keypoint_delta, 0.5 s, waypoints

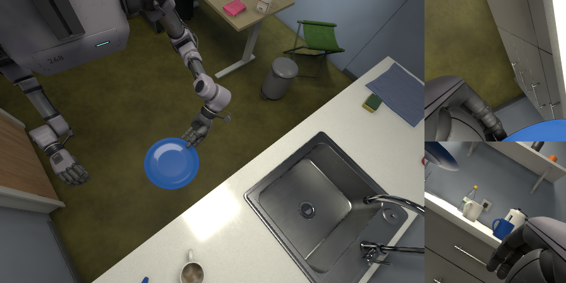R -446 889 226, 49 77 -40, 48 -62 -62, 31, tips 15 24 124, 23 70 125, 5 70 125, -13 70 122, -33 71 109. L -25 755 318, -63 8 -77, -5 -100 -6, 0, tips 15 -39 123, 21 -52 124, 5 -52 124, -11 -49 122, -29 -51 109. Base. Camera 1791, 8 91 41, 100 -9 0

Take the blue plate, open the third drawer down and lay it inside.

R502500500t500500500i500500500m500500500r500500500l500500500 L501500500501498501501498500t506466481i498519490m500510495r500502499l500500500 B497488498
